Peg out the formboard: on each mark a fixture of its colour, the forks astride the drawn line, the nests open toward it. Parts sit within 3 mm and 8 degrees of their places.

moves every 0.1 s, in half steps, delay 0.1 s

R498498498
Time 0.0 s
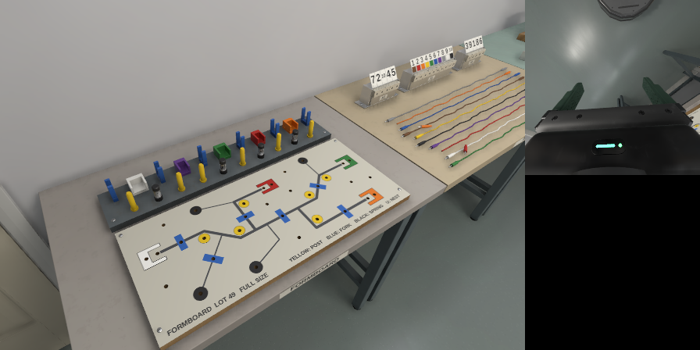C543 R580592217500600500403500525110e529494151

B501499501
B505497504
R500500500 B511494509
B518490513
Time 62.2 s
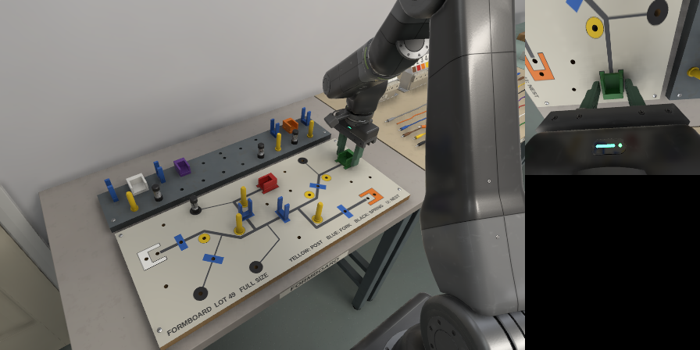C543 R560645420500600500444500583050e555518357

hold
R500486498
R500468498
R496444504
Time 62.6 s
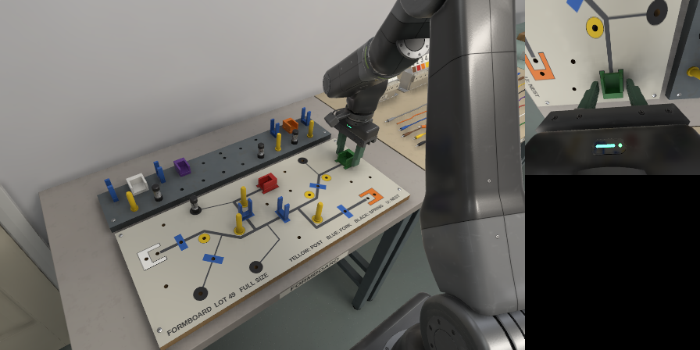C543 R560642420500600500444500583050e555517356

R490422516
R478428540500500500496
R462456570
R450484590
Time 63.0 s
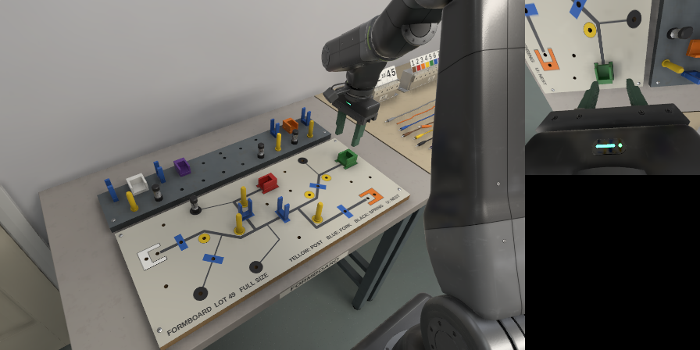C543 R555629429500600500444500583050e554516354

R446494596
R448498596
R448500596502498502500
R450502594
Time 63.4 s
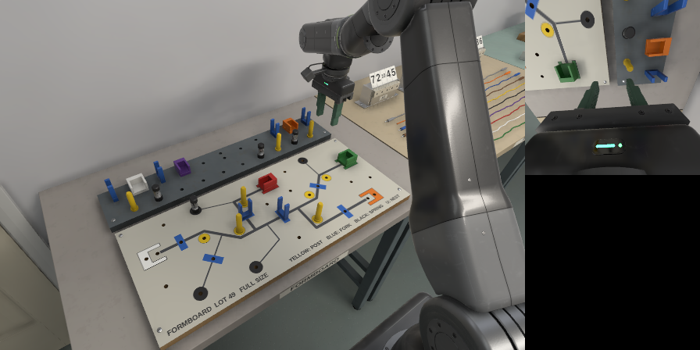C543 R544628450500600499444500583046e548530367

R452504588
R460508570
R474512546502500500500
R486508524
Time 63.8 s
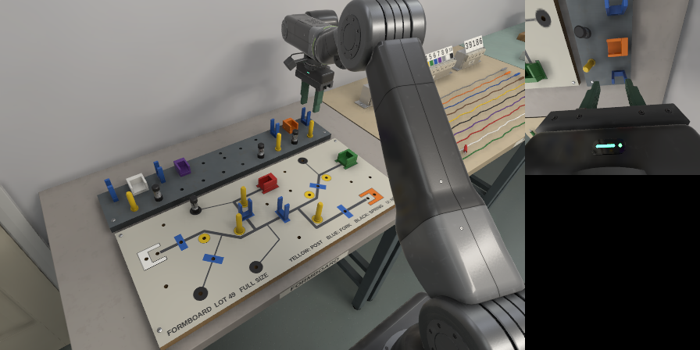C543 R536631466500600499444500583046e543546377

hold
hold
hold
R500500498
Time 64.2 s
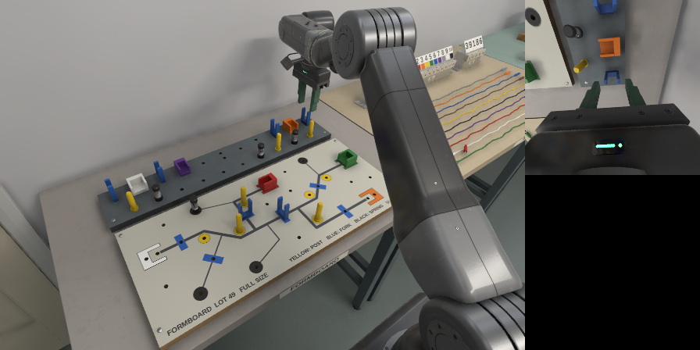C543 R535631467500600500444500583046e543548378

hold
R500500498
hold
hold
R500528496
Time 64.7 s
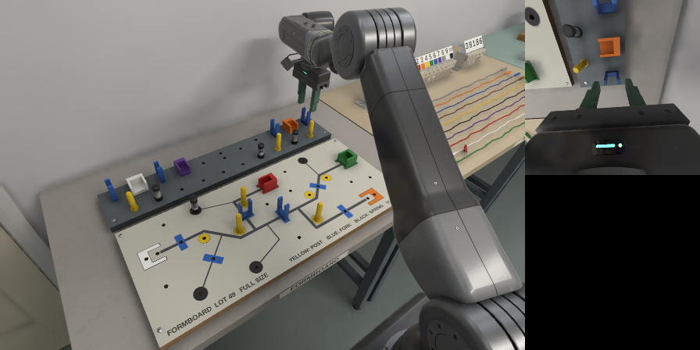C543 R535631467500600500444500583046e543548378

R500554496500502500500
R500554498
R500532498
R500514496
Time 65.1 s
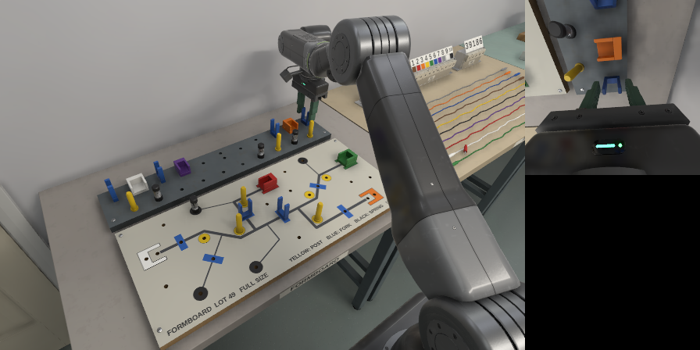C543 R535641467500600500444500583046e542552380

hold
hold
R500498498502500500460
R500498498500500500460
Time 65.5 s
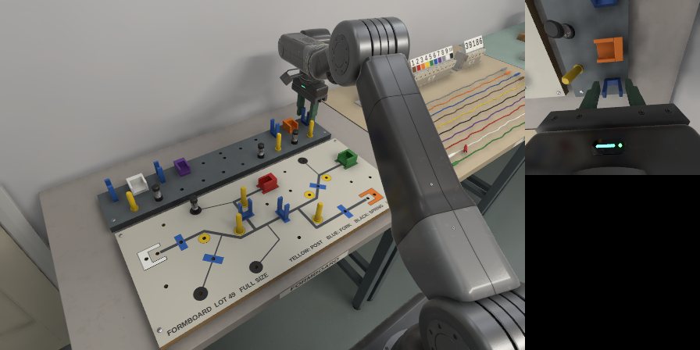C543 R535642467500600500444500583046e542552379

R500496498500500500460
R500498498500500500467
R500494498
R500478498
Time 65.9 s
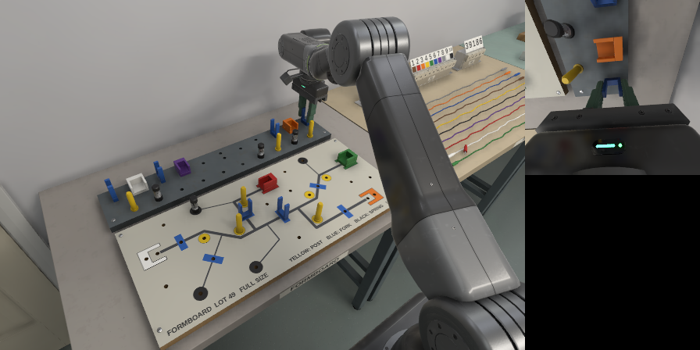C543 R535642467500600500444500583031e542552380

R500456496500498500500
R500428484500490500500
R500412470500480500500
R500416442500474500500
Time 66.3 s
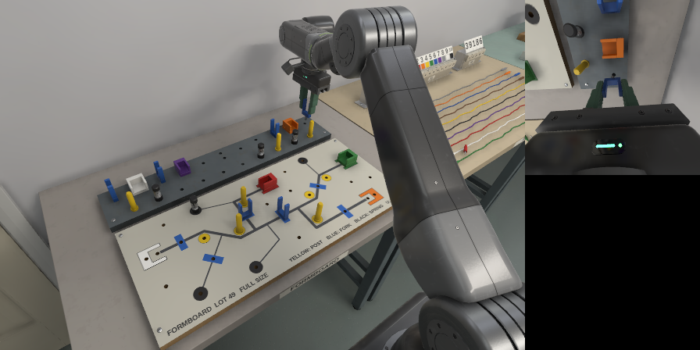C543 R535629464499600500438500579031e543543375

R500436418500474498500
R502456402500474498500
R502472394500472500500
R504486390500472500500
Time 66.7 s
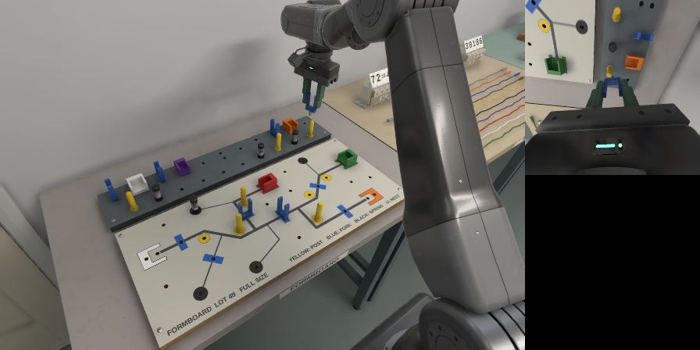C543 R536619445500600501424499565031e545523360

R502494390498474500500
R502498390498474500500
R502502392500474500500
R504506390500472500500
